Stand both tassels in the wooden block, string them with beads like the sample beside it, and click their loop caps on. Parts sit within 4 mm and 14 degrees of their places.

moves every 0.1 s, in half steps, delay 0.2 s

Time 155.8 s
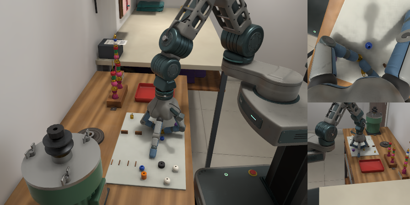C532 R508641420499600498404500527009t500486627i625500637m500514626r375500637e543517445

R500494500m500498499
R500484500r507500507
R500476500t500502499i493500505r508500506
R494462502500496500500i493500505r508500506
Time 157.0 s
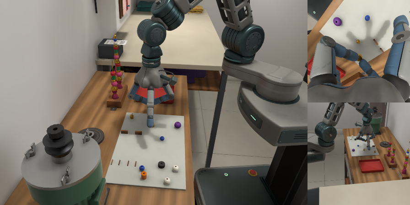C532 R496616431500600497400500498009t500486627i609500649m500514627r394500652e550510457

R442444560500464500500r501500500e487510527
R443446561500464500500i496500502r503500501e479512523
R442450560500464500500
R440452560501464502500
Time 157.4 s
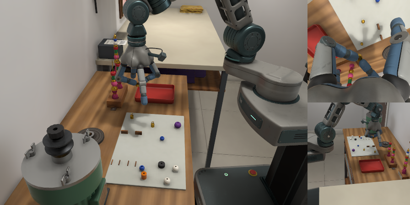C532 R484604444501600497404500473009t500486627i604500652m500514627r395500652e548511462

R439454563501464502500
R436460562501466502500
R437468564502466499500
R445478556502474499500
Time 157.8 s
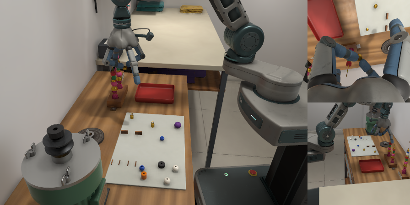C532 R472593457501600497414500449009t500486627i602500653m500514627r398500653e542514467

R456490546500486500500
R471498529501496502500
R485502512
hold
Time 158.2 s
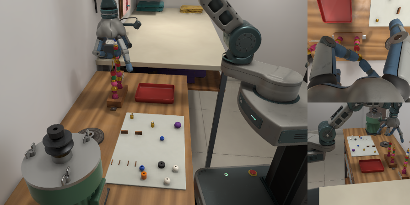C532 R461590468502600497423500436009t500486627i602500653m500514627r398500653e532520470

hold
R500500500500500500500
hold
hold
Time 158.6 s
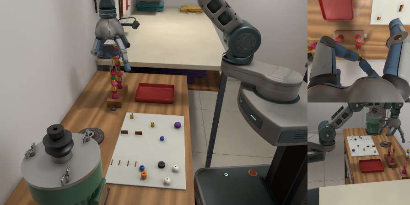C532 R460590468502600498423500436009t500486627i602500653m500514627r398500653e531521470

R500504500
R498508501
R498512501
R500514500
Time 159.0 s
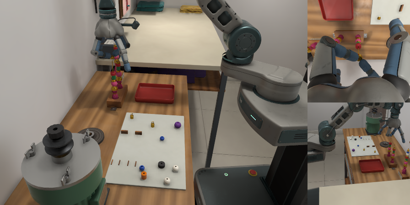C532 R460590468502600498423500436009t500486627i602500653m500514627r398500653e531521470

R500514500
R500516500
R500528500
R500540500
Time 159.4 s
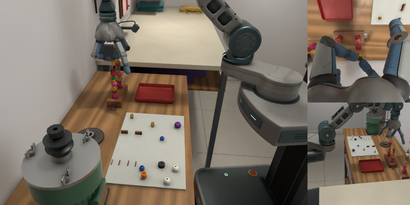C532 R460593469502600498423500436009t500486627i602500653m500514627r398500653e530522470

R500546500
R500544500
R500526500
hold
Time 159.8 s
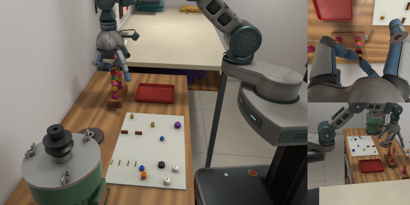C532 R460602469502600498423500436009t500486627i602500653m500514627r398500653e530523470

R502500499
hold
R500500500
Rt500501500m500498499
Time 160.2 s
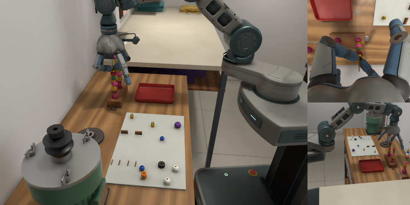C532 R460604468502600498423500436009t500486627i602500653m500514627r398500653e529524470

Rt500500501m500499500
Rt500498500m500502500
Rt500495500m500505500
Rt500492500i506500497m500509500r494500497
Rt500493500i511500493r486500492
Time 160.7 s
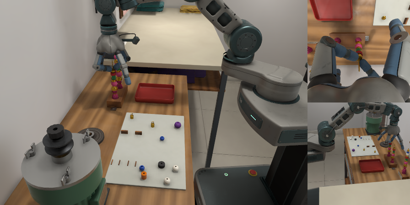C532 R460604469502600498423500436010t500486627i602500653m500514628r398500653e529524470

Ri513500492r484500490
Ri512500492r486500490
R500488500i508500494r490500492
R500468500i507500494
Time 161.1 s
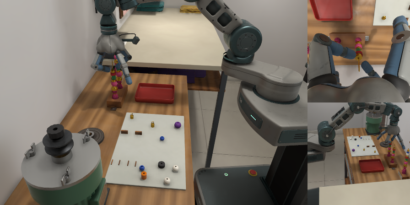C532 R460604469502600498423500436026t500478627i611500648m500522628r387500647e529524470

R500442500i506500495r496500497
R500422500i504500497
R500416500
R500422500i502500499r499500499
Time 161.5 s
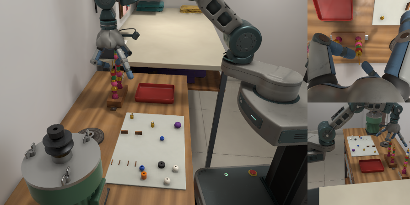C532 R460597469501600498423500436027t500477627i620500641m500523628r377500639e530522470

R500446500
R500474500
hold
hold
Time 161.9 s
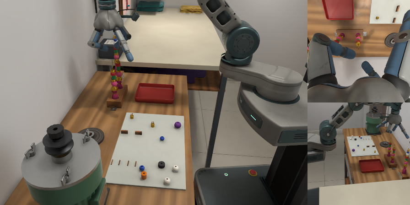C532 R460582469501600498423500436027t500477627i624500638m500523628r376500638e531519469

hold
Rt500498504i499500501m500502504r501500501
Rt500484519i492500507m500515519r508500507
Rt500463530i481500514m500542531r519500514
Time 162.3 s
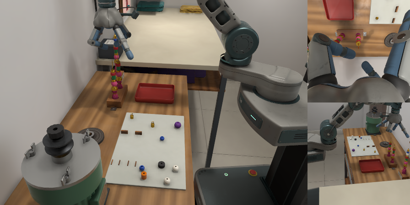C532 R460581469502600498423500436027t500477627i624500638m500523628r376500638e530519469

Rt500442525i474500517m500558526r526500517
Rt500450511i477500513m500551512r523500513
Rm500530501
Rt500486498m500517498
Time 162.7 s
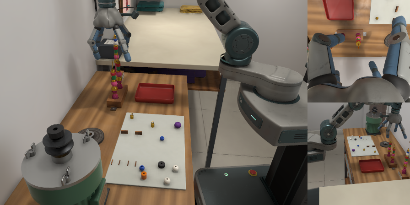C532 R460581469502600498423500436121t500429660i604500653m500569660r396500653e530519469

Rm500509498
hold
R510498481t500511499i487500500m500490499r513500500
R529496450500502500500e531486492
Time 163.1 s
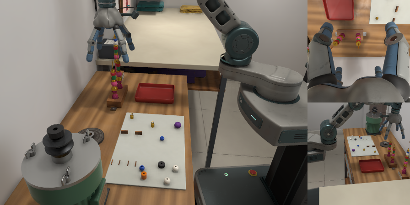C532 R460581469502600498423500436160t500407658i594500657m500592658r406500657e530519469

R545500424t500510499i489500499m500489499r511500499e545478482
R551510417500502500500t500511499i490500499m500489499r510500499e549474476
R551520417500502500500t500512500i488500500m500488500r512500500e544474474
R549526418500502500500t500513500i487500500m500488500r512500500e539478474
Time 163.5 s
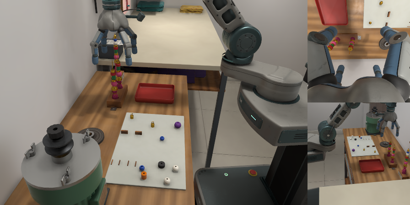C532 R467581458501600498423500437143t500419657i581500657m500581657r419500657e536516467

R549528418500502500500t500513500i487500500m500487500r512500500e533484474
R549530416500504500500t500513500i488500500m500488500r512500500
R549530418t500512500i488500500m500488500r512500500
R550530420500502500500t500512500i488500500m500488500r512500500
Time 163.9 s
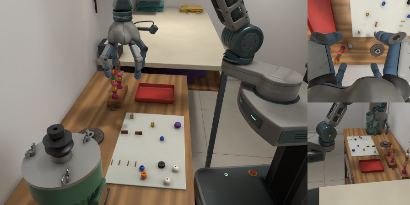C532 R477587440501600498422500438111t500436657i566500657m500566657r433500657e544512461

R548532421500502500500t500512500i488500500m500488500r512500500
R547534419t500512500i488500500m500488500r512500500
R548534421500502500500t500512500i488500500m500488500r512500500
R548534421500502500500t500512500i488500500m500488500r512500500
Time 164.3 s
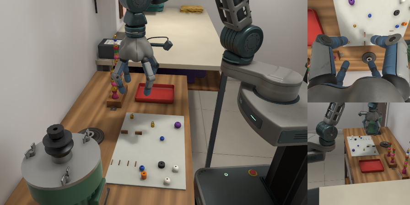C532 R487594424500600499420500440082t500451657i552500657m500552657r447500657e549509455

R548534421500502500500t500512500i488500500m500488500r512500500
R546536421500502500500t500512500i488500500m500488500r512500500
R546538421500504500500t500512500i488500500m500488500r512500500
R546540421t500505500i488500500m500488500r512500500
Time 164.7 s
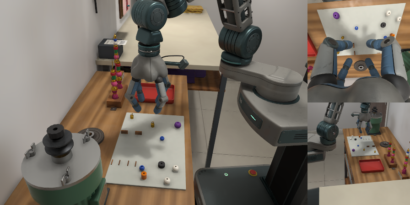C532 R497601407500600499419500441052t500467657i538500658m500538658r461500658e551509448

R546540421500502500500t500504500i495500500m500495500r505500500e498518456
R547540423500502500500i495500500m500495500r505500500e499518455
R545542428t500502499i497500499m500497499r503500499
R542544432500502500500t500507497i490500496m500490496r511500496
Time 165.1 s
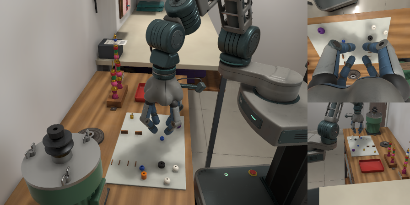C532 R507609390500600500418500443033t500475657i527500658m500527658r472500658e551511439

R532540444t500502500i497500499m500497499r503500499
R522532463t500504498i493500497m500493497r507500497
R513520480t500497502i504500502m500504502r496500502
R507510491t500497501i503500502m500503502r497500502
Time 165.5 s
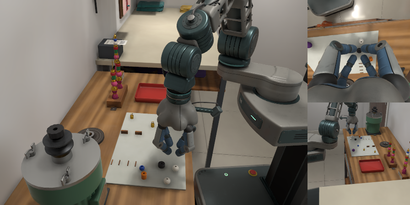C532 R515618378500600501417500444022t500480656i521500656m500521656r479500656e550514428

hold
hold
hold
hold
R498530501
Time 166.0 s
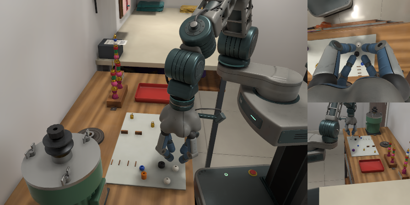C532 R516620376500600500417500444028t500477657i523500657m500523657r476500657e550515426

R499558503
R499562503
R500544500
R500530500
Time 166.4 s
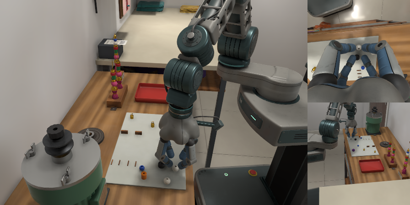C532 R516628376500600500417500444028t500477657i524500657m500523657r476500657e548518423

R500520500
hold
R500502500
hold
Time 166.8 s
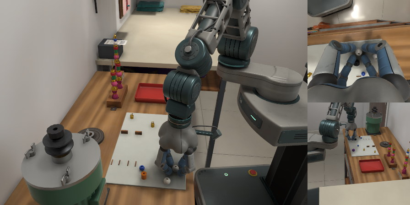C532 R516634376500600500417500444028t500477657i524500657m500523657r476500657e546521421

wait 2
Rt500504500i495500500m500495500r505500500
hold
Rt500504500i495500500m500495500r505500500
Rt500504500i495500500m500495500r505500500
Rt500504500i495500500m500495500r505500500
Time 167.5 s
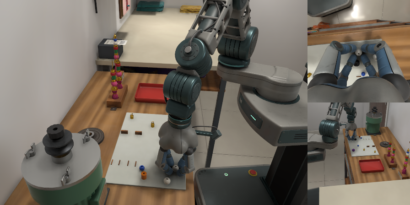C532 R516634376500600500417500444022t500480657i521500657m500520657r479500657e546521421

Rt500504500i495500500m500495500r505500500
Rt500501500i498500499m500498499r502500499
Rt500502498i495500497m500495497r505500497
hold
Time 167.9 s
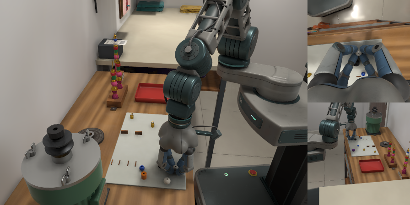C532 R516634376500600500417500444014t500483658i517500658m500516658r483500658e546521421

hold
R500492500m500496498r504500498
R501480502
R494466513
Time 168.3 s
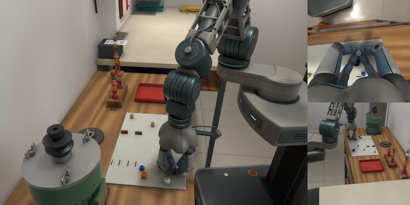C532 R516634376500600500417500444014t500483657i516500657m500516657r484500657e546521421

R486454529
R475448551
R468448571500498500500
R460452585
